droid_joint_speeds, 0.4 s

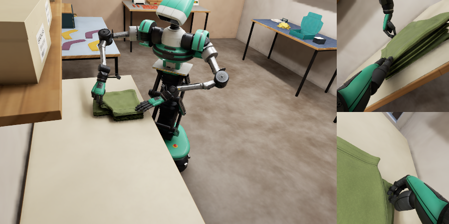R joints 83 62 -99 95 -123 40 -151, 567 -291 871, 5 -13 -99, 95 31 0, 0, tips 16 46 122, 26 57 126, 6 49 122, -10 43 56, -22 42 51. L joints 51 46 -83 111 20 -32 42, 442 8 814, 20 -18 -96, -67 70 -27, 29, tips 55 -104 74, 27 -143 97, 4 -153 102, -18 -145 97, -40 -122 85. Torso joints 289. Base. Camera 1709 512 1748, -80 -23 -56, -34 94 9

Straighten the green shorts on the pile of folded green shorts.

[0.03, 0.01, 0.01, 0.02, 0.03, 0.03, -0.02, 0.98, -0.007, -0.074, 0.030, 0.006, 0.039, 0.014, 0.002, 0.038, 0.016, 0.000, -0.003, 0.017, 0.002, -0.005, 0.018, 0.00, 0.00, 0.00, 0.00, 0.00, 0.00, 0.00, 0.85, 0.000, 0.000, 0.000, 0.000, 0.000, 0.000, 0.000, -0.004, -0.002, 0.000, 0.000, 0.000, 0.000, 0.000, 0.000, 0.000, 0.000, 0.000, 0.000]
